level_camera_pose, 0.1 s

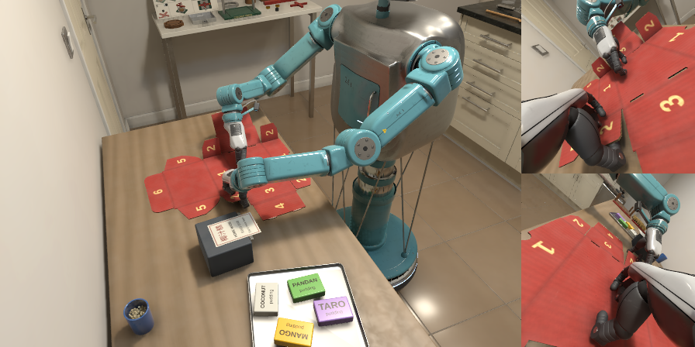R -107 770 1036, -1 100 -1, 12 -1 -99, 28, tips 16 17 106, 16 76 107, 6 43 74. L -118 766 854, -7 99 10, 59 12 -80, 28, tips 16 -17 107, 16 -77 107, 6 -44 75. Base. Camera 769, -4 62 78, 100 6 0
R473693509499600499512499401028t500500500i500500500m500500500 L471691463493599510559512420028t500500500i500500500m500500500 B500500500

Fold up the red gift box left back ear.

R473696509500600500512500401030t499499500i499504502m500500501 L469686467493599510559512420028t500500499
